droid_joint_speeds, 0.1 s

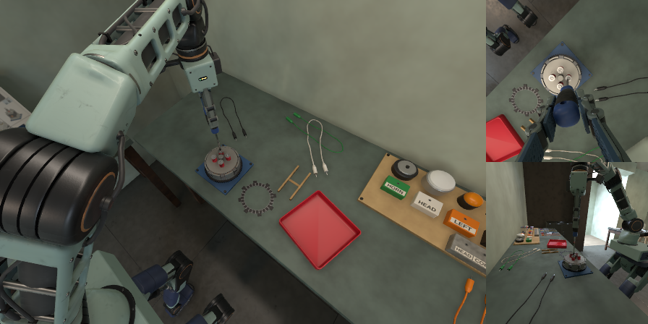R joints 19 36 55 71 -28 88 -121, 553 128 253, -2 0 -100, 45 89 -1, 31. Torso joints 301. Base. Camera 316 -253 689, 35 41 -84, 66 -75 -9

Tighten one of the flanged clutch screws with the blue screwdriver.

[-0.04, 0.00, 0.00, -0.08, 0.00, 0.07, 0.00, 0.84, 0.000, 0.000, 0.000, 0.00]
